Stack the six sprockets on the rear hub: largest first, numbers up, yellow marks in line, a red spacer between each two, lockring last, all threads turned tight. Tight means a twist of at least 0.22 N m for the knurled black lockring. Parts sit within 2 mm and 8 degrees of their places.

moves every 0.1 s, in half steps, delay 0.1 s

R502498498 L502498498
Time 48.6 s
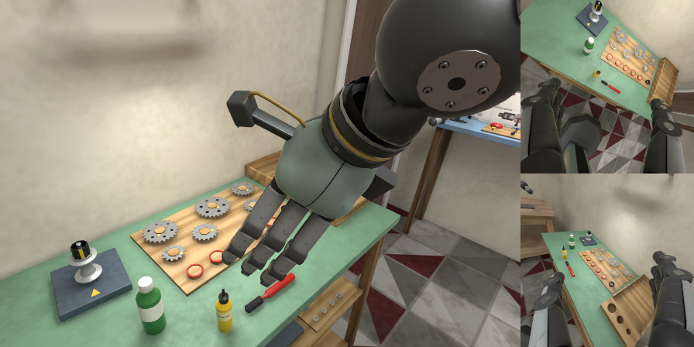C529 R596547424404528499490468594126t500425645i523574647m500574647r477574647e716579420 L508552321467581549538463585126t500576645i523426647m500426647r477426647e545510213

R502494498 L502494498
R502484500e500486500 L502484498e498484500
R502470500e502470498 L502470500e498468500
R503456497e500458500 L504456499e498458500
R503448497e497452505 L503448497e500454502
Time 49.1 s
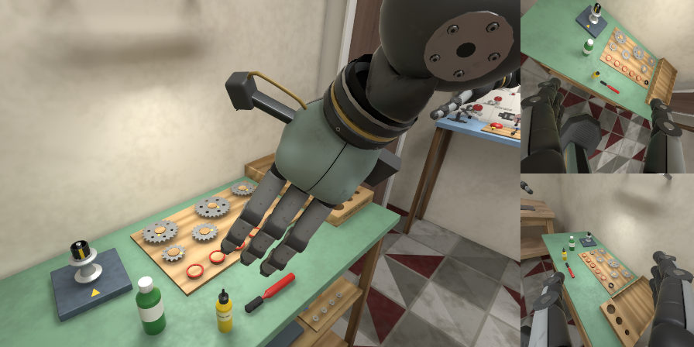C529 R596542424404528499490469594126t500425645i523574647m500574647r477574647e716576420 L508547321467581549538463585126t500576645i523426647m500426647r477426647e545506213

R502446498e495452505 L502448498e500454502
R502454500e498458502 L502454500e498456502
R502460500e500460500 L502458500e498460500
R502460500e500462500 L502460498e498460500
R502458498e500460500 L502458498e498460500
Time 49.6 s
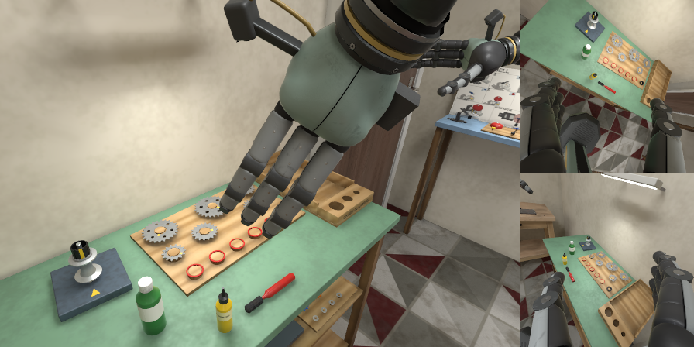C529 R596530424404528499490469594126t500425645i523574647m500574647r477574647e716564421 L508534321467581549538463585126t500576645i523426647m500426647r477426647e545494213

R502460498e500462498 L502460498e498460500
R502458498e500460500 L502458498e498458500
R502458498e500460500 L502458500e498458500
R503462497e502462498 L502464500e498460500
R503476497e505474493 L502478498e496470499
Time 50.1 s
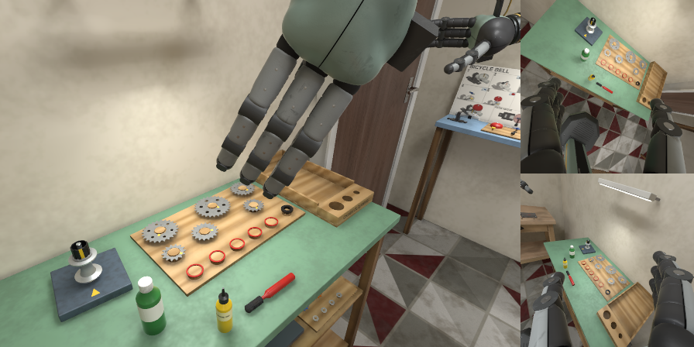C529 R596519424404528499490468594126t500425645i523574647m500574647r477574647e716553421 L508523321467581549538463585126t500576645i523426647m500426647r477426647e545483213

hold
hold
hold
R502498500 L502496500
hold
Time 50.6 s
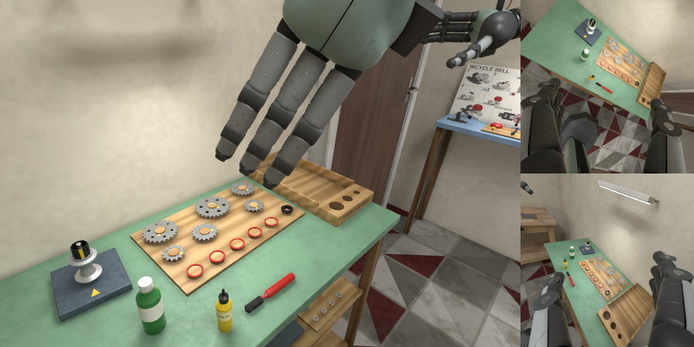C529 R596517424404528499490468594126t500425645i523574647m500574647r477574647e716549420 L508522321467581549538463585126t500576645i523426647m500426647r477426647e545480213

B501502498
L503498497 B506510489
B513522475
B521534462
B527543452
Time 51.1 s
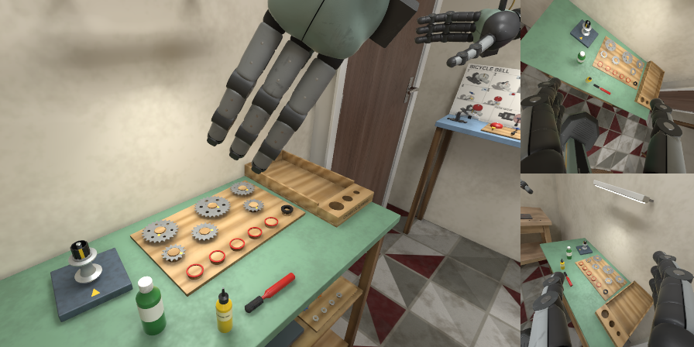C529 R598517426404527504495468595126t500425645i523574647m500574647r477574647e715549417 L505521327469581551542464583126t500576645i523426647m500426647r477426647e537479217

B531549445
B531550443
B530548446
B526542453
B520533462
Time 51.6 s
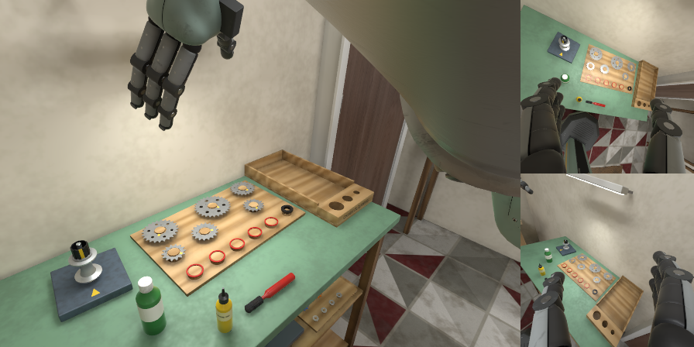C529 R589517434407528523513468594126t500425645i523574647m500574647r477574647e707549401 L478522356481581556557463573126t500576645i523426647m500426647r477426647e492479240

B513521475
B506508489
hold
hold
hold
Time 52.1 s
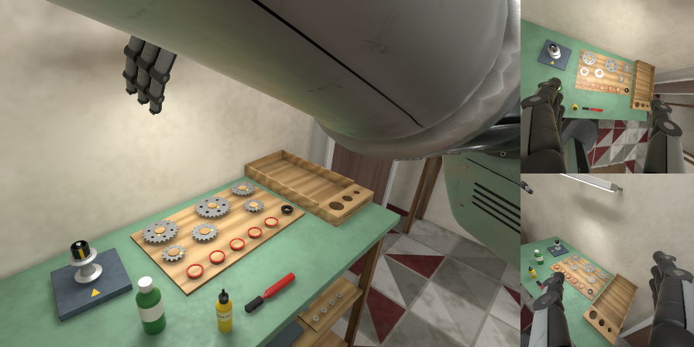C529 R591517437408528529519468593126t500425645i523574647m500574647r477574647e704549395 L475522365484581557562464569126t500576645i523426647m500426647r477426647e477479252

hold
hold
hold
hold
hold
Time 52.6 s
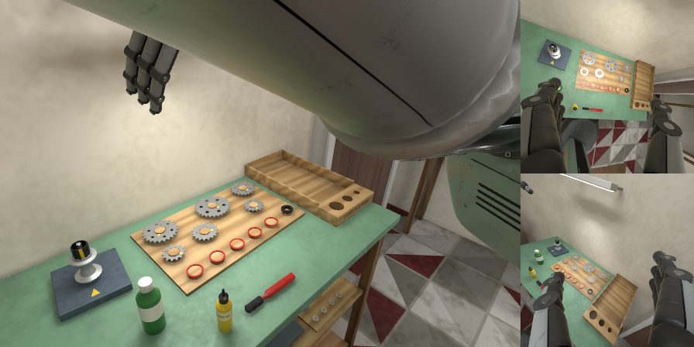C529 R590517437408528528519469593126t500425645i523574647m500574647r477574647e703549396 L474522366484581557562463569126t500576645i523426647m500426647r477426647e476479252

hold
L502502502503492493500t500498500i500502500m500502500r500502500e443554539
L500508508503484487500t500497500i500501500m500501500r500501500e415580561
L495510513505480485500t500492503i500504502m500504502r500504502e433562559
L496510509505478487500t500499500i500501500m500501500r500501500e460538543
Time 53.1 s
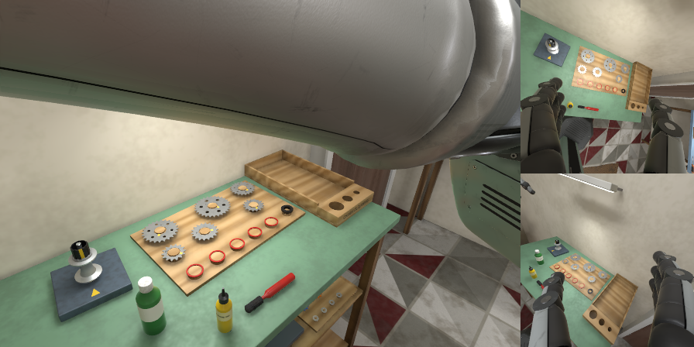C529 R591517436408528529519468593126t500425645i523574647m500574647r477574647e703549396 L475522366485581557556459572126t500574645i523427647m500427647r477427647e467489258

L501506506505480487500t500498501e477524527
L505504503505480487500t500490502i500505501m500505501r500505501
L503514516508470478500t500480504i500510503m500510503r500510503e481516527
L497534535511454465500t500502499i500499500m500499500r500499500
L492550551515440456500t500499500i500501500m500501500r500501500e487496525
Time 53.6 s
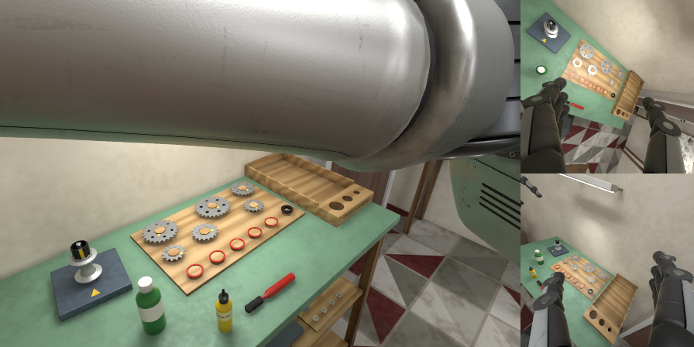C529 R591517436408527529519468593126t500425645i523574647m500574647r477574647e703549396 L475526371485580558526446580109t500561649i523434649m500434649r477434649e461496265

L493552553517436453500t500511497i500496498m500496498r500496498e504466509
L496550550516436452500t500507497e499468516
L496548548518436451500
L496548550518436449500
L494550550518438449500
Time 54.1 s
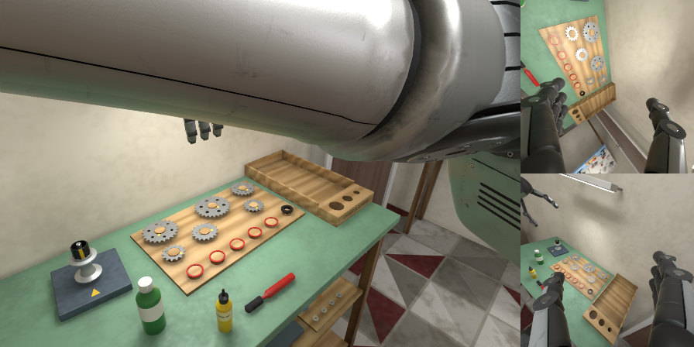C529 R590517437408528529519468593126t500425645i523574647m500574647r477574647e703549396 L473541385485578561453440565122t500570645i523431647m500431647r477431647e458493273

L494550550516440450500
L494552550516438450500
L496552550515438448500
L496550548515438448500
L496548548516440450500
